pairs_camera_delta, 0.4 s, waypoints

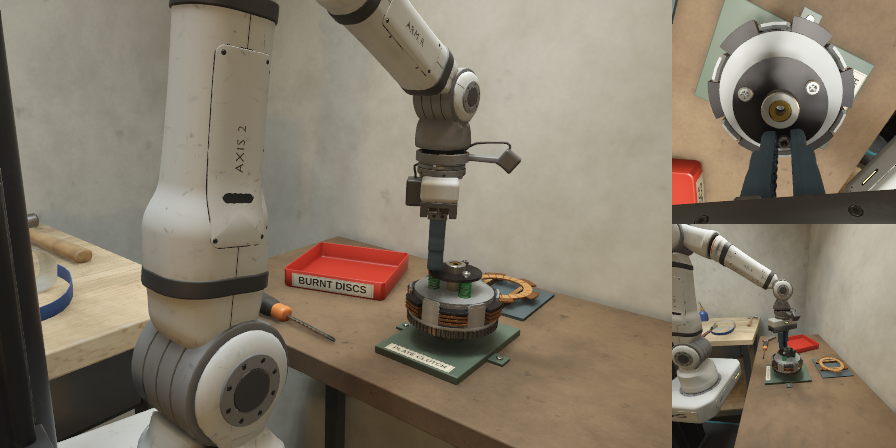R 139 49 801, -2 96 27, -19 26 -95, 10. Camera 384, 2 -96 -26

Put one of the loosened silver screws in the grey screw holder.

position x=+0 y=-3 z=-1 grip=-10
